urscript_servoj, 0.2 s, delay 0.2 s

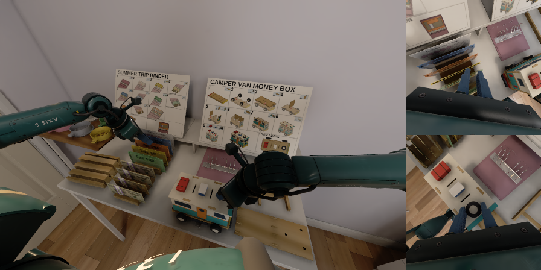R joints 90 26 -101 125 -116 62 47, 356 27 162, 24 39 -89, 86 -51 1, 33. L joints 71 82 -74 109 -87 60 -11, 468 353 192, 38 -30 -87, -59 -81 2, 16. Torso joints 385. Base. Head 16 39. Camera 112 24 565, 75 22 -62, 28 -96 0
servoj([1.5721, 0.4562, -1.7639, 2.1887, -2.0287, 1.0752, 0.8206]) # right
rq_move(178) # right
servoj([1.2441, 1.4243, -1.2982, 1.8990, -1.5206, 1.0413, -0.1918]) # left
rq_move(218) # left
set_torso([0.385])
set_base([0.000, 0.000, 0.0000])
set_head([0.2833, 0.6743])

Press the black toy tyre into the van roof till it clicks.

servoj([1.5673, 0.4593, -1.7684, 2.1857, -2.0315, 1.0686, 0.8074]) # right
rq_move(255) # right
set_base([0.000, 0.000, 0.0001])
set_head([0.2823, 0.6752])
